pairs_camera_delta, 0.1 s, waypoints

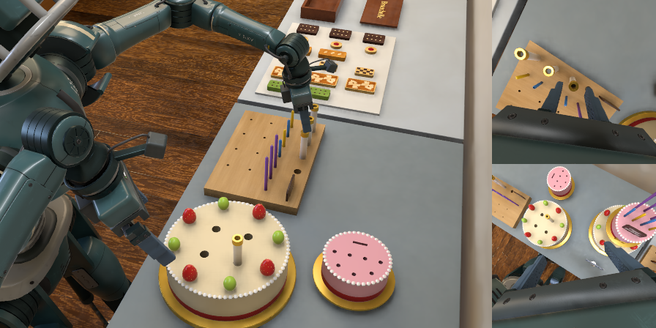R -134 88 770, 37 57 73, 43 59 -68, 110. L 150 -108 1384, 21 73 65, 5 66 -75, 42. Base. Camera 1822, 0 -75 -66

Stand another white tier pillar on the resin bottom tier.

R: position x=+0 y=+0 z=+0 | L: position x=+1 y=+1 z=+1 rotation rx=+0.2 ry=+0.0 rz=-0.3 | base forward=+0 left=+0 turn_left=+0.0
